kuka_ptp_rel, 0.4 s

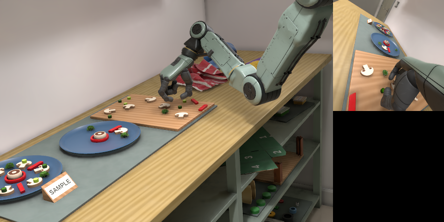R joints 27 30 90 40 -107 -62, 634 -138 50, 1 2 -100, 61 79 3, 14, tips 22 33 128, 23 80 130, 8 52 89, -13 48 80. Torso joints 603. Base. Camera -275 1278 627, 53 -78 -34, -84 -53 -10

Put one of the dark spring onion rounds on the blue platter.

PTP_REL {A1 0.85, A2 -1.10, A3 -1.30, A4 -0.34, A5 2.10, A6 -1.68}
GRIP(14.1)
